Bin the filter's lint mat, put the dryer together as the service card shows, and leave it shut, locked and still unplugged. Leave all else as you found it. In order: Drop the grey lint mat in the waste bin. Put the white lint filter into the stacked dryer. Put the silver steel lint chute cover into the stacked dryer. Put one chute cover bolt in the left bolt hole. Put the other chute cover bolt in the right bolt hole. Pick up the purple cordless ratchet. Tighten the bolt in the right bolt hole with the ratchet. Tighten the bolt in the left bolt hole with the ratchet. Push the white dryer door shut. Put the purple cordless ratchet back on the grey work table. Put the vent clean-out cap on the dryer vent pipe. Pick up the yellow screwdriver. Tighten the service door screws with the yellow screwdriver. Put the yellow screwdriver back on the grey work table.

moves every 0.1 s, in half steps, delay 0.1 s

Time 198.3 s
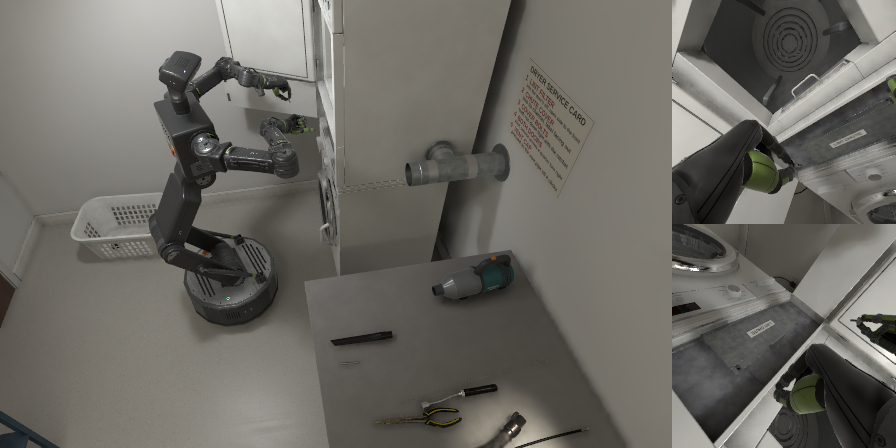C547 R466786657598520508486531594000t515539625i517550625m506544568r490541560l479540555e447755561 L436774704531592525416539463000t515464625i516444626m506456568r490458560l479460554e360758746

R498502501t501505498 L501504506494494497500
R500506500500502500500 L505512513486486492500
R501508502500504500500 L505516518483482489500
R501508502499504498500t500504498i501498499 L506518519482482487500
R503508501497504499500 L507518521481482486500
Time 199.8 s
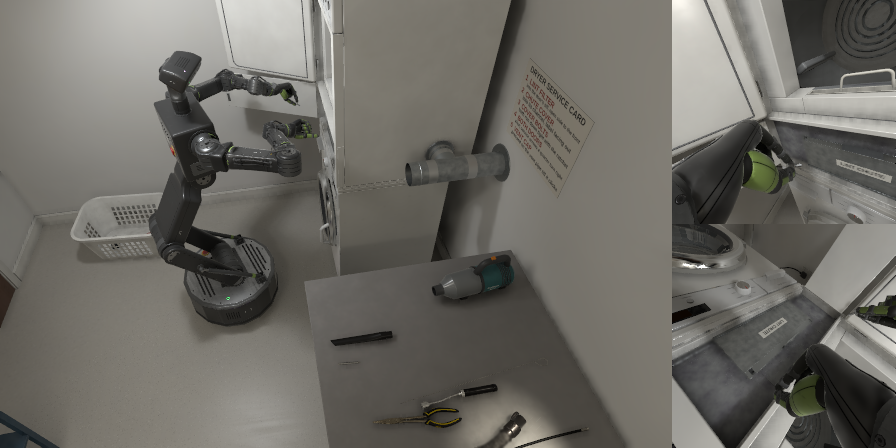C547 R470795658598521496497532595000t515538624i518549625m506544568r490541560l479540555e449761569 L444788716552585502455529415000t515464625i516444626m506456568r490458560l479460554e356778747

R505510502500506500500t500504498 L508520518482480487500
R504512503500506500500t500504498i500502500 L507520517482480487500
R504512503500506500500i500502500r500500501 L507520517482482487500
R505512502500506500500 L507520517479482487500
R504512500500506500500 L507518517479480487500
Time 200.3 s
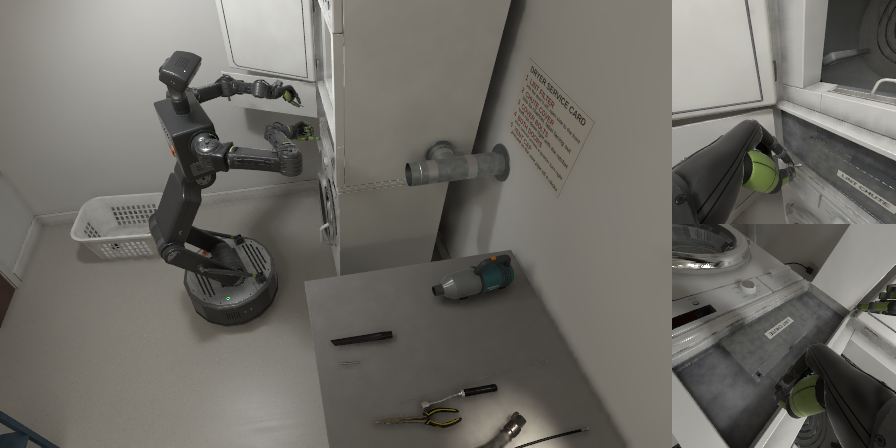C547 R472799658597521491502533595000t515537624i518549625m506544568r490541561l479540555e450763572 L447794721562578497474516405000t515464625i516444626m506456568r490458560l479460554e355785746

R504512500500506500500r500500499 L507518517482480487500
R504512503500504500500 L507518517482482487500
R504512503498504501500 L509520516482482487500e497518495
R505512502498506501500e502502515 L507520517482480487500
R505512502500506500500i500502500e502502512 L507520517480482488500
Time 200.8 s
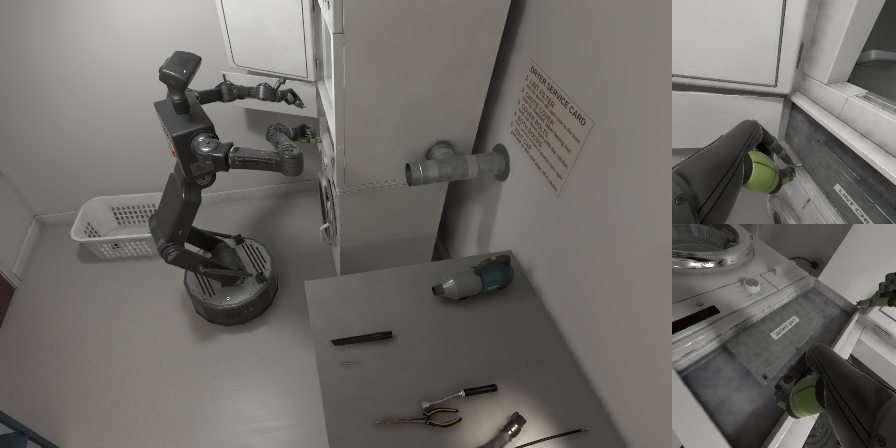C547 R474803658597522485507533594000t515537624i518549625m506544568r490541560l479540555e450765575 L450799726572570495493500400000t515464625i516444626m506456568r490458560l479460554e354791744

R503512501500506500500i500502500e502504512 L507518517480482488500
R504514500500506500500i500502500 L507522517480480488500
R505510502500506500500i500502500 L509516516481480486500
R505512502i500502500 L509518516482482487500
R505514502500504500500i500502500 L509520516482482487500
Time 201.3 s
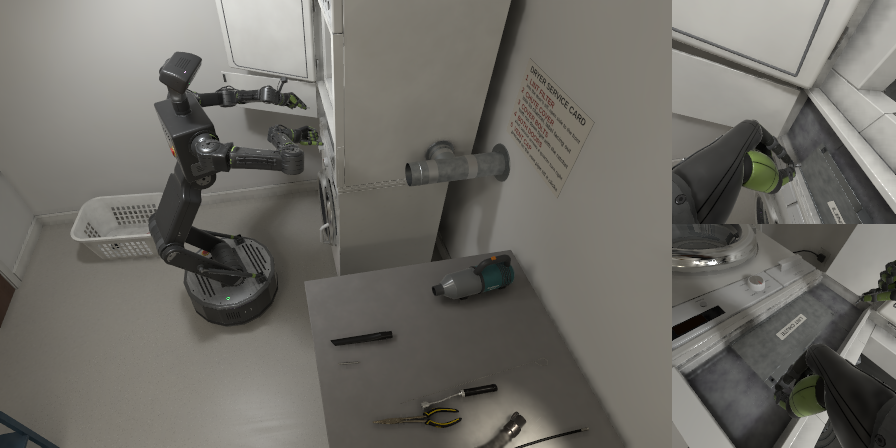C547 R476807659596522480512534593000t515537624i518549625m506544568r490541560l479540555e450767578 L453805731580560497510481402000t515464625i516444626m506456568r490458560l479460554e354797741

R504512500500506500500i500502500 L511520517482482487500
R503510501500506500500i500502500 L519518517482482487500e507510484
R503508501500504500500i500502500 L530512513486488492500
R503510501498504501500i500502500 L538504511494494497500
R503510501498504501500i500502500 L542500509
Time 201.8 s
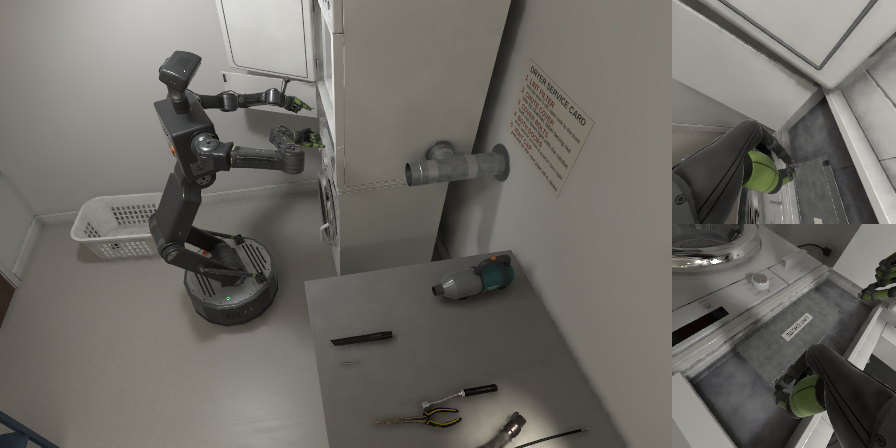C547 R477811659595522476516534593000t515537624i518549625m506544568r490541560l479540555e450768581 L459809735586552500521465409000t515464625i516444626m506456568r490458560l479460554e358800737

R503504501500504500500i500502500 L541496507
R500502500i500502500 L524496503
Ri500502500
Ri500502500
Ri500502500
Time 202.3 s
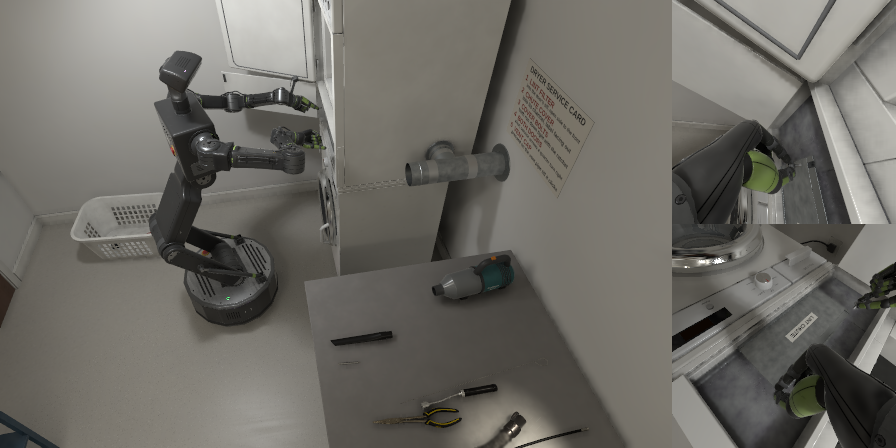C547 R478812659594522474518534592000t515537624i518549625m506544568r490541560l479540555e450769582 L466809736586552500521465409000t515464625i516444626m506456568r490458560l479460554e362798734

Ri500502500
Ri500502500 L498498501
Ri500502500
hold
Rt500504499
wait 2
L497498499
hold
R497496499 L497498502
hold
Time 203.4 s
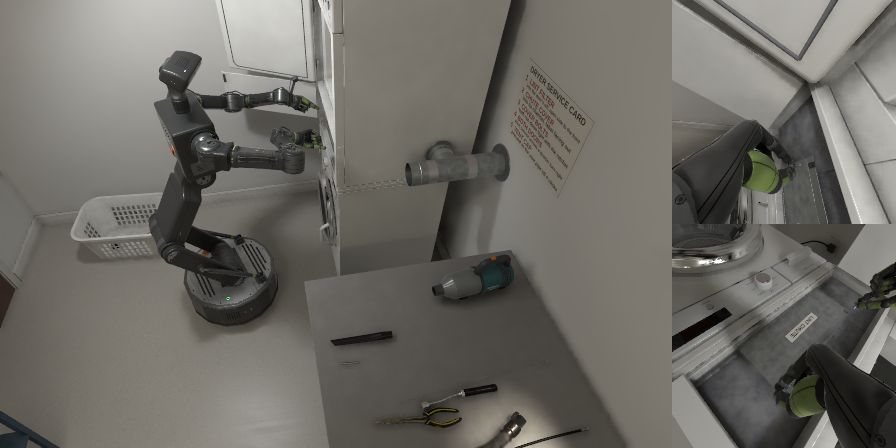C547 R478812659594522474518534592000t515537624i519549625m506544568r490541560l479540555e450769582 L466809737586552500521465409000t515464625i516444626m506456568r490458560l479460554e362798734

hold
hold
Rt500503498 L507502501
L515506503
L520506503
Rt500504499 L520504503
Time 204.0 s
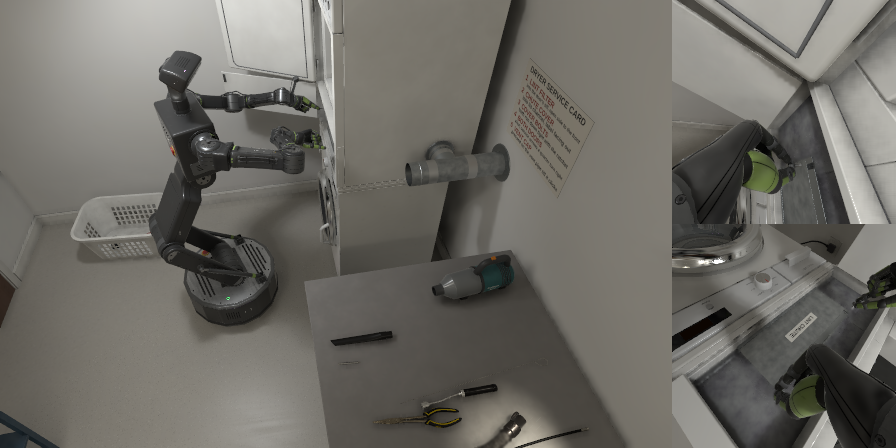C547 R478812659594522474518534592000t515537623i519548625m506544568r490541560l479540555e450769582 L469810738586552500521465409000t515464625i516444626m506456568r490458560l479460554e363798733

L512502500
L502500499
hold
hold
hold
hold
